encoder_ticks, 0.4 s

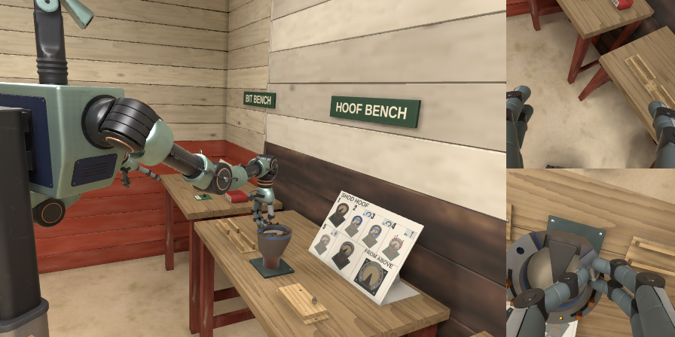R joints 53 5 41 3 -94 -76, 661 -290 176, 0 0 -100, 32 95 0, 2, tips 0 -10 144, 12 10 146, -12 7 146. L joints 5 0 126 0 -89 111, 545 235 279, 67 -1 -75, 27 -93 25, 126, tips 0 75 145, 12 -74 147, -12 -74 147. Torso joints 840. Base. Camera -456 -837 675, 86 46 -22, 48 -87 4
2649,2107,2515,2084,978,1189,2,0,-10,144,12,10,146,-12,7,146,2103,2044,3480,2048,1038,3316,126,0,75,145,12,-74,147,-12,-74,147,840,0,0,2048

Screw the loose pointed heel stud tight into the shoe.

2639,2107,2533,2087,969,1761,0,0,5,137,12,-2,141,-12,-4,140,2103,2044,3480,2049,1038,3316,126,0,74,146,12,-73,146,-12,-73,147,840,0,0,2048
